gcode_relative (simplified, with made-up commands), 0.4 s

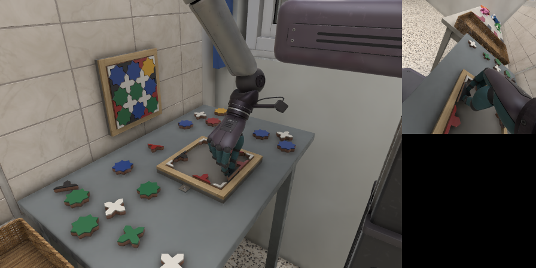R 274 34 43, 0 0 -100, 3 100 0, 4, tips 15 34 124, 16 60 125, 7 45 63, -10 43 56, -22 42 51. Base. Camera -7 540 449, 52 -71 -47, -81 -59 -1

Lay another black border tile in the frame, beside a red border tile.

G91 G1 X-0.2 Y0.2 Z-6.2 A0.2 B-0.1 C-0.1 S0.0
